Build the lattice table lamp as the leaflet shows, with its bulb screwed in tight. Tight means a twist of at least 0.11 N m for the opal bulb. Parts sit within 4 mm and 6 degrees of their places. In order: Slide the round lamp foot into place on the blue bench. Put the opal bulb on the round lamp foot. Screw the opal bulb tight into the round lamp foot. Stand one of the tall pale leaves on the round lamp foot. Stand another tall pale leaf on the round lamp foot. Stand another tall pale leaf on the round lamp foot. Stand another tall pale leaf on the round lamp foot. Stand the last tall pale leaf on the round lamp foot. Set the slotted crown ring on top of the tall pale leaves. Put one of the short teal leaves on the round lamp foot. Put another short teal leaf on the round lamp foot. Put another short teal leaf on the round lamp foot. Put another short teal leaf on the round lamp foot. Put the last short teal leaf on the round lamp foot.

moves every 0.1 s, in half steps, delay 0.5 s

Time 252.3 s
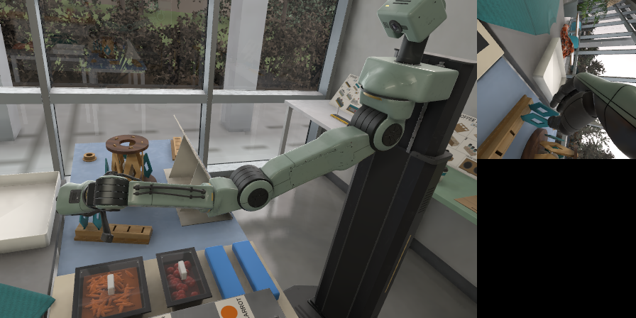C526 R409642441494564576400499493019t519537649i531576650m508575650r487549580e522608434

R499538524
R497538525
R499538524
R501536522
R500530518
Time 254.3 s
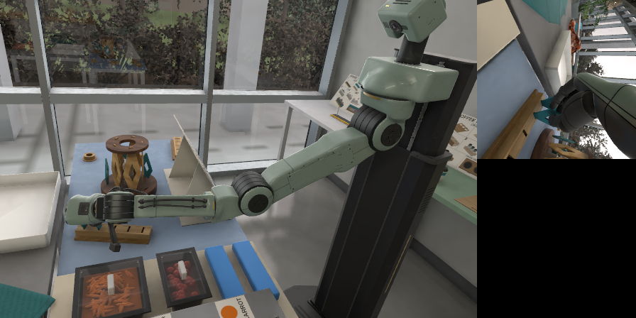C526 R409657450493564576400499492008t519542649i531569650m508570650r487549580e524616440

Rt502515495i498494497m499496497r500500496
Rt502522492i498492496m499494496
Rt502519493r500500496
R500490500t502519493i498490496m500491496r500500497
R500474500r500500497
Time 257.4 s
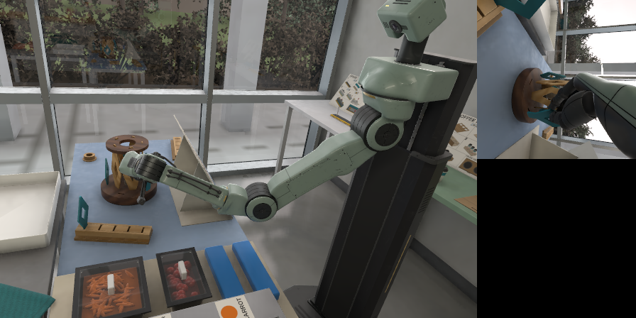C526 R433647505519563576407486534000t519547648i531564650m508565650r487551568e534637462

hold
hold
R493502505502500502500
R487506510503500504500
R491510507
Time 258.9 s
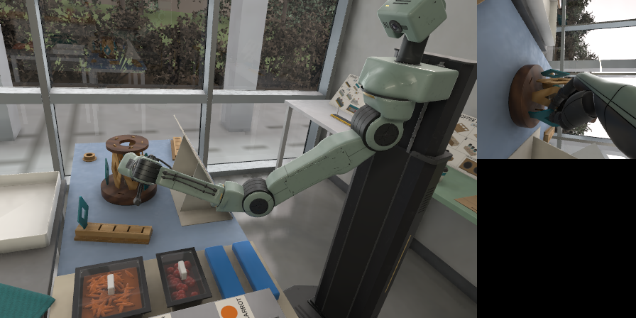C526 R429652511519562576408484536000t519547648i531564650m508565650r487551568e532635464

R498518502
R500510500500498498500
hold
R500504502
hold
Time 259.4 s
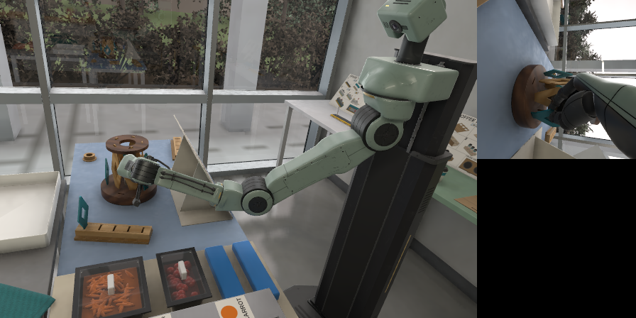C526 R428655511521563575408487536000t519547648i531564650m508565650r487551568e530633465

hold
hold
Rt502514495i498492497m500493496r500501500
Rt500505499i499497499m500498499
Rt500499500i500501500m500501500r500499500
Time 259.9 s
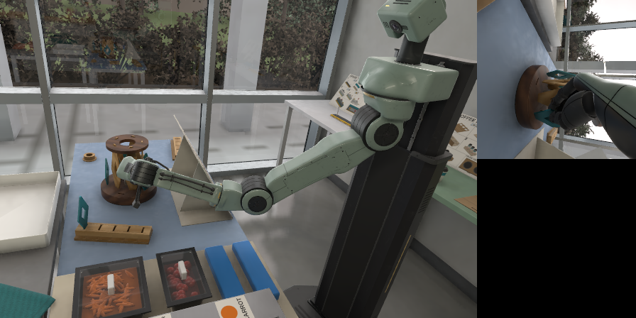C526 R428656511521563575407489536000t519547648i531564650m508565650r487551568e530633465

Rr500499500
Rt500499500i500501500m500501500
Ri500501500m500501500
Rt500497500i500503500m500504500
Rt500496499i500504499m500505500
Ri500503499m499505500
Rt501500500i500501500m499506501
R498498498t500501500
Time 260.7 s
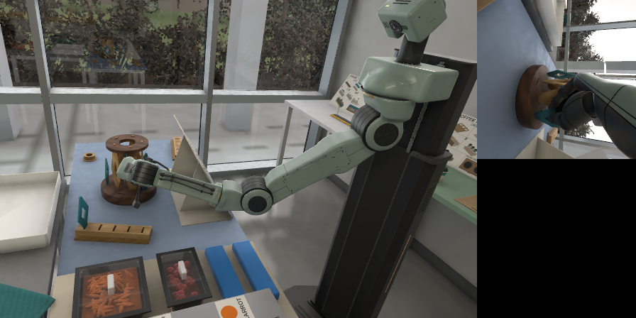C526 R428657511521563575407489536003t519544649i531566650m508566650r487550568e530633465

R494494485m500506502
R490490469
R489488463i500501500m501501501r500499502
R491488465m501498500r500499506
R497480476500502500500t500500501r500498509
R502468488502504500500
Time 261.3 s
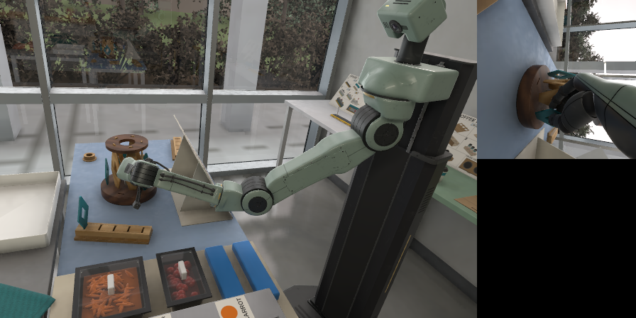C526 R428657511521563575407489535008t519542648i531569650m507570649r487550568e530633464

R509446491504504499500m500499500r500499506
R512426486504504499500t501500500
R505408481500502498500
R500400482497498496500
R494400497495498497500
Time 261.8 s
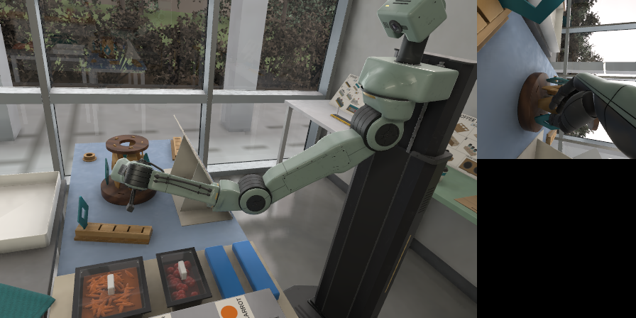C526 R426652503522562575408489536009t519542649i531570650m508571650r487549575e527629460

R490406514496498501500
R491426521r500500501
R495450519500500502500
R497476510
R498492502
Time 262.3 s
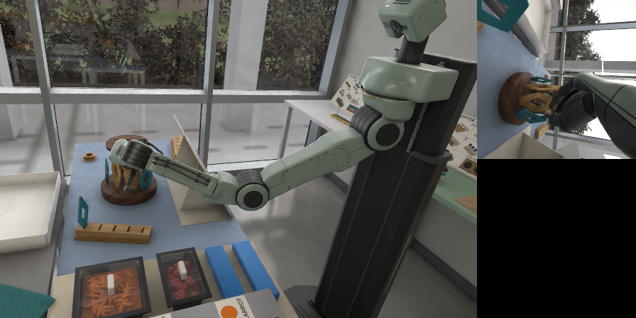C526 R427632499523562575408489537009t520542649i531570650m508571650r487548579e524624458

R500500500
hold
R500500500
R500492500e500494500
R500476500e502480500
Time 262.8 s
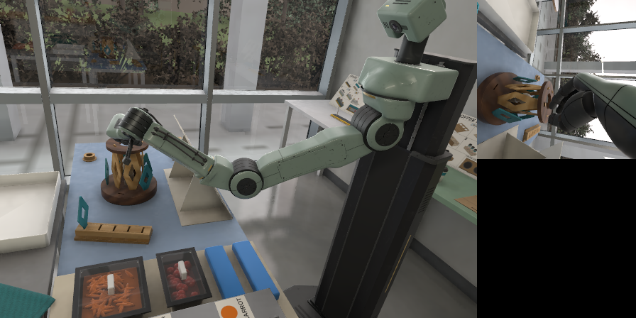C526 R425615503522563574407489536009t520542649i531570650m508571650r487548580e519616460

R500462500e500466500
R502454500e498460500
R502458500e500462500
R500462500e502464500
R500466500e502464500
R500464500e502462500
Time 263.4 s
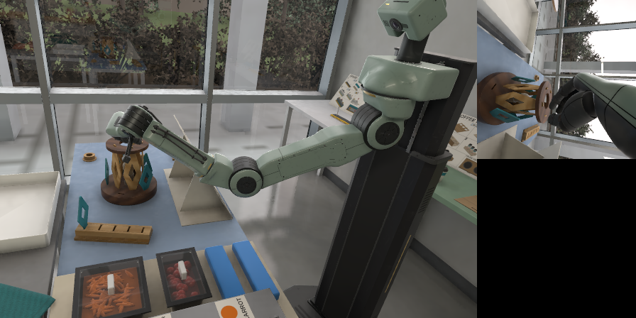C526 R425611503522563575407489536009t520542649i531570650m508571650r487548580e519611460

R500458500e500460500
R500460500e500462500
R500464500e502466500
R500470500e502468500
R500482500e504476501
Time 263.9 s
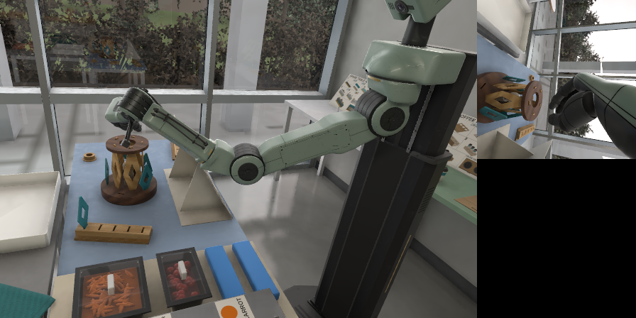C526 R425601503522563575407489536009t520542649i531570650m508571650r487548580e519603460

Re504488499
hold
hold
hold
hold
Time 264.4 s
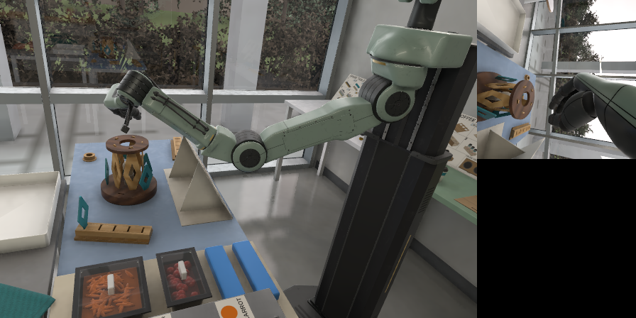C526 R425590503522563575407489536009t520542649i531570650m508571650r487548580e519591460

R488516489492492499500
R475536477484484498500
R461556465473478498500
R453570452464472499500
R452572444458468502500
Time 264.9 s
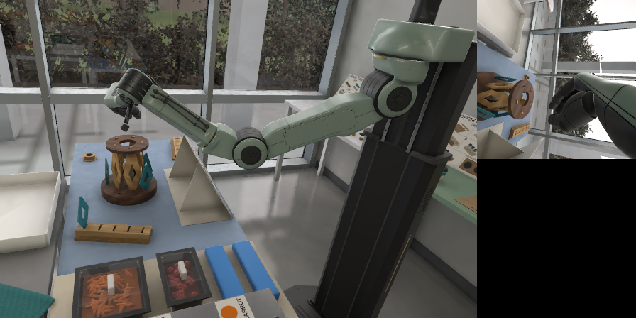C526 R425590503522563575407489536009t520542649i531570650m508571650r487548580e519591460

R453572440454468504500
R455570439450470507500
R456568443447474509500
R459562451443480512500
R463558463441484512500
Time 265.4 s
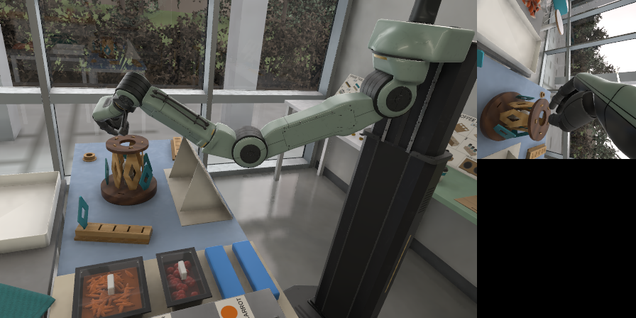C526 R414606491508581558401498516009t520542649i531570650m508571650r487548580e519591462

R471554468441490508500
R480546470444496504500
R487532480456500500500
R494520487470502500500
hold
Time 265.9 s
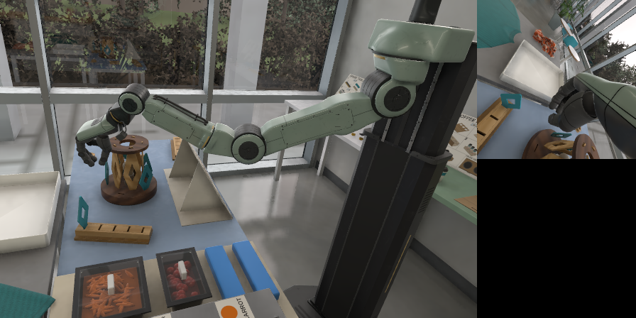C526 R401626475493599513400493496009t520542649i531570650m508571650r487548580e519592471

R500502498496500501500
hold
hold
R496480501500500498500t500498500i500501500m500501500
R492460501499500494500t500495500i500505500m500504500
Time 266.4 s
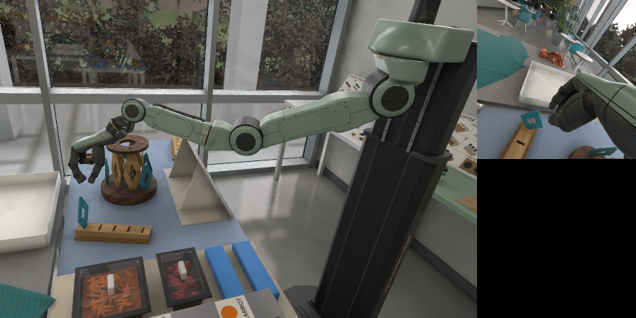C526 R398634468492598480400492498009t520542649i531570650m508571650r487548580e518589477

R490442501501500494500m500505500
R492436499501500492500
R494444499501500492500
R496458501
R500478500500500498500
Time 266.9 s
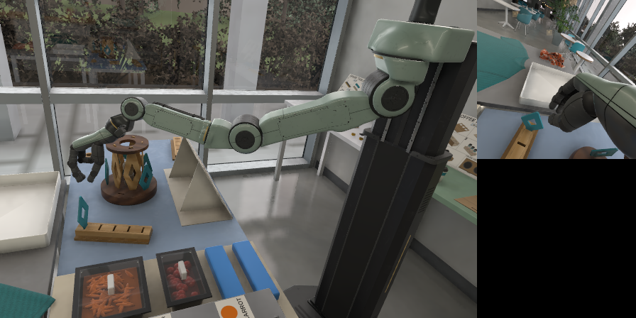C526 R397631468493597479400493498010t520541649i531571650m508571650r487548580e517587477

hold
hold
hold
R500504498
R500518498e498514500
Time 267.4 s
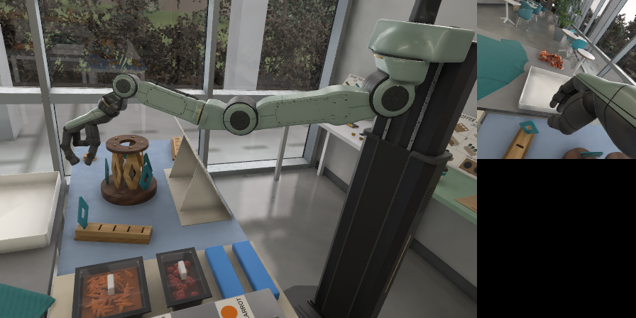C526 R396617468499598479400499498019t520537649i531575650m508576650r487548580e512573478

R500534500e500532500
R500546500e500540500
R498542500e500538500
R500542500e500540500
R502538500e500540500
R502534500e500536500
